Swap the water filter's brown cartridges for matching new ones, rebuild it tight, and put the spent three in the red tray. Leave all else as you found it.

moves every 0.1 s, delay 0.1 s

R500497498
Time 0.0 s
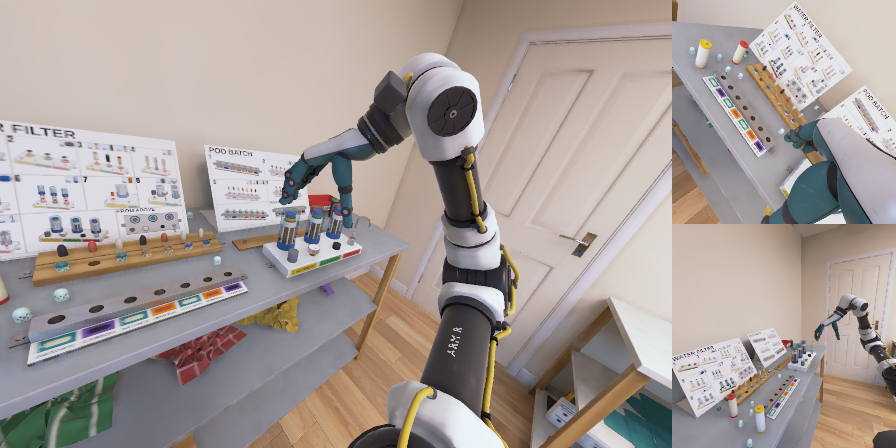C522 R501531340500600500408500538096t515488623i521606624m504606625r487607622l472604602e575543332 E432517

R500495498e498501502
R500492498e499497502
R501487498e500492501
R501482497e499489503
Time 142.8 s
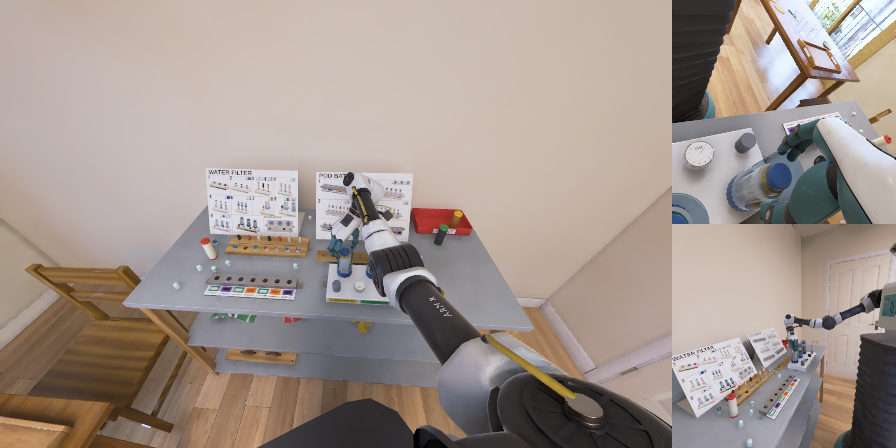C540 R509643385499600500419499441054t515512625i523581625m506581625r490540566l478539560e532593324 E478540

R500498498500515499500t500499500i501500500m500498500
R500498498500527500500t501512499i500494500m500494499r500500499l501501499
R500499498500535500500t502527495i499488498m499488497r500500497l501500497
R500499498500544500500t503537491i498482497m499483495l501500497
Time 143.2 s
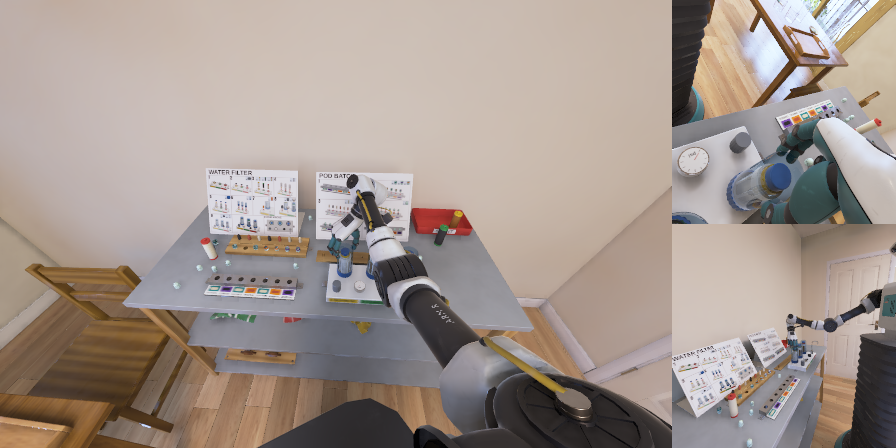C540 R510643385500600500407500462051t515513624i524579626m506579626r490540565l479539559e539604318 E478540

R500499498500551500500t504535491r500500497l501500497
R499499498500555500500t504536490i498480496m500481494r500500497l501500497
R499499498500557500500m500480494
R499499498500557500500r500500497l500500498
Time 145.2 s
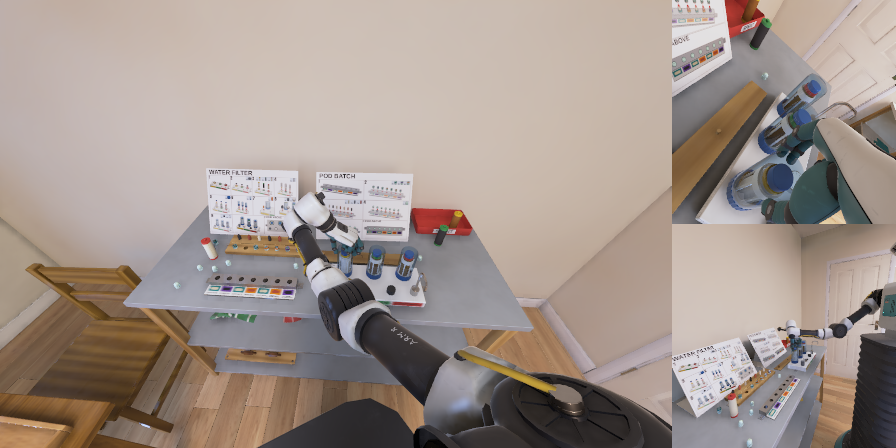C540 R510644386500600500600500491049t515515625i523579625m506578625r490543556l478542551e507602311 E478540

hold
R500498498499499500500t503532492i498483497m500484496
R499498499t501514498i499493499m500493498
R499498499500499500500t500499500i500501500m500501500
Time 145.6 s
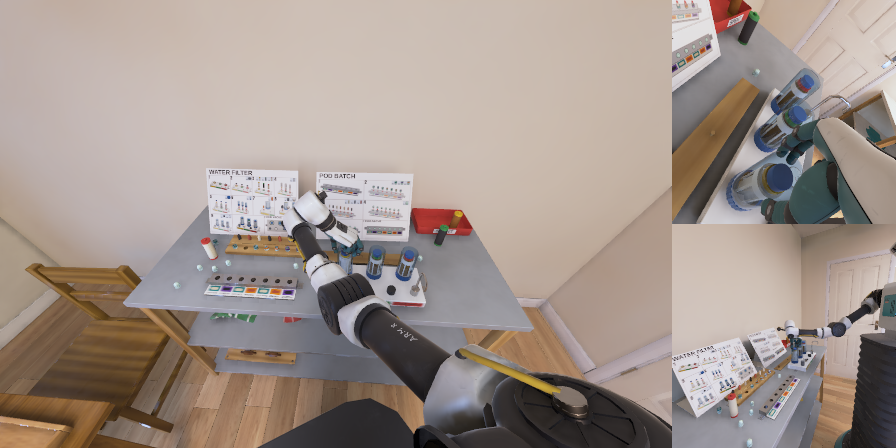C540 R510644385500600500600500490049t516514625i523579625m506578625r490543556l478542551e507601311 E478540

R499498499500495500500t500497500i500503500m500503500
R499498498500478500500t500496500i500505500m500505500
R499499498500460500500t499494500i500507500m500507500r500498504l500499503
R499499497500448500500t499496500i500503500r500499504
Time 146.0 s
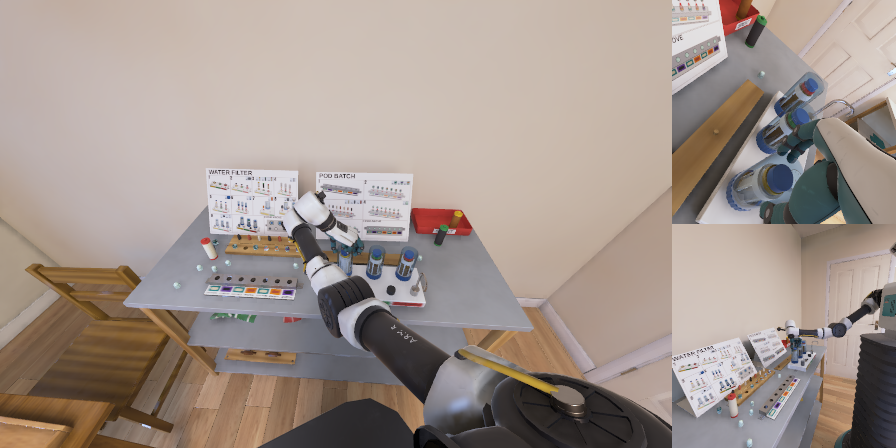C540 R510644385500600499600500508058t516510625i523583625m506582625r490543556l478542551e508608305 E478540

R500498498500444500500t499499500m500501500r500498507l501498506
R500498499501443500500t500502500i500498500r500500504l500499503
R500498499501443500500r500500503l500500503
R500498499501442500500r500500502l500500502
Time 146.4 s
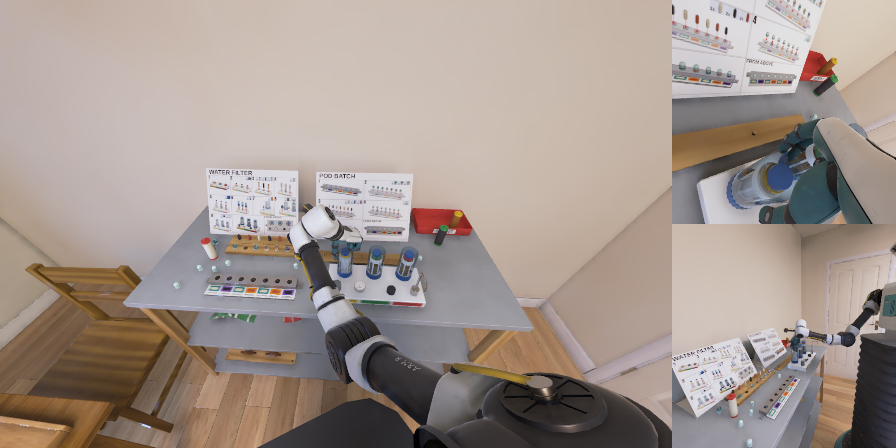C540 R510644386500600500567500574062t515508625i523585625m506585625r490541562l478540556e514622293 E478540

R500498499500443500500r500500502
R500499499500443500500r500500502
R499499499500443500500l501500501
R499498498500443500500r500499501
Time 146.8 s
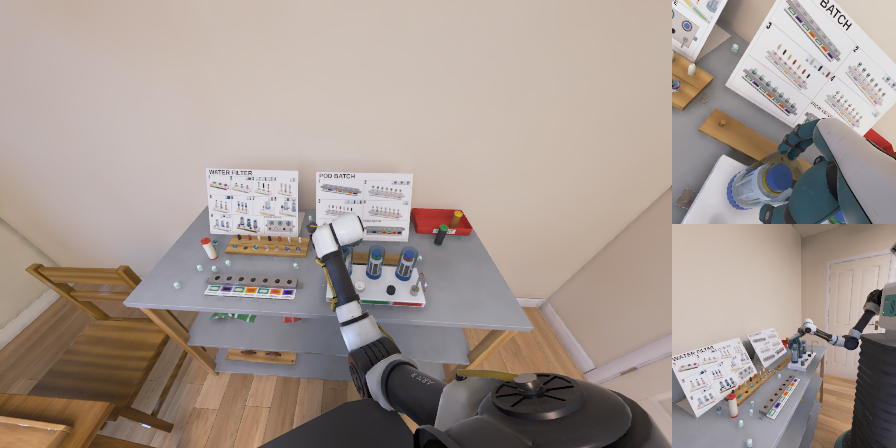C540 R510644386500600500496500600061t515509625i523584625m506585625r490541565l478540558e528627291 E478540

R499498498500443500500r500499501
R500498499500443501500l500499501
R500498499499442501500
R500498499499442501500
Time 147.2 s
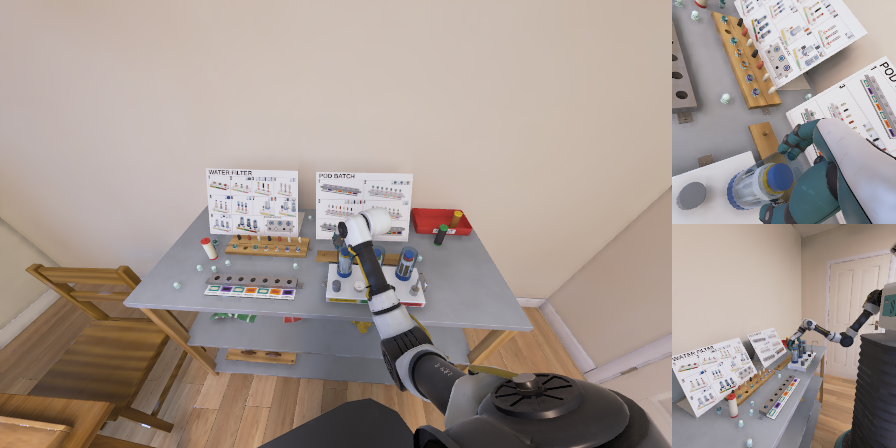C540 R509644386501600501427500569060t515509625i523584625m506585625r490540566l478539559e544623300 E478540

R499498499499443501500
R499498499499444501500
R500497499500446500500
R499496498500462501500
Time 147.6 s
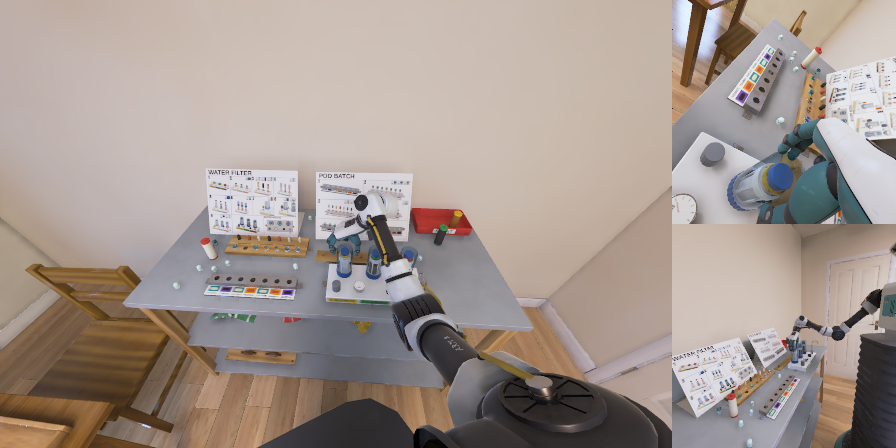C540 R509644386500600500400500498060t515509625i523584625m506585625r490540566l478539560e542610314 E478540

hold
R500498497500496500500
hold
hold
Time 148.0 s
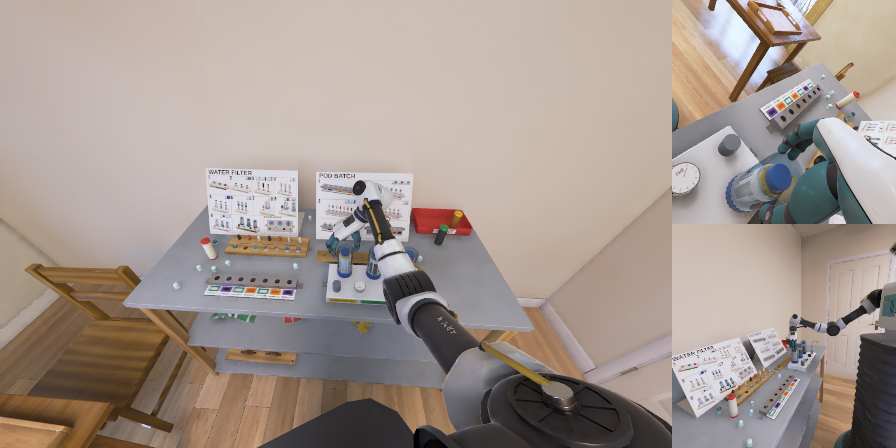C540 R509643385499600500404499474060t515509625i523584625m506585625r490540566l478539560e540606317 E478540

Rt500504500i500495500m500495500
hold
R500498499500501500500t500504500i500495500m500495500
R500498499500505500500t500499500i500495500m500495500
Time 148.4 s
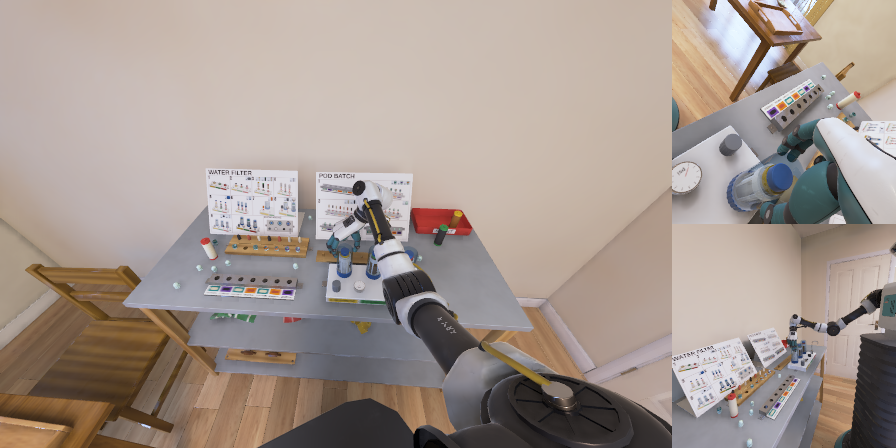C540 R509644385499600500403500474054t515511625i523580625m506580625r490540566l478539560e540606317 E478540

R500499499500522499500i501500500m500495500
R500499499500541499500t500512499i500494500m500494499r500500499l501500499
R501499498500555500500t502528495i499489498m500490497r500500497l501500497
R501499498500559500500t503538491i498482497m500484495
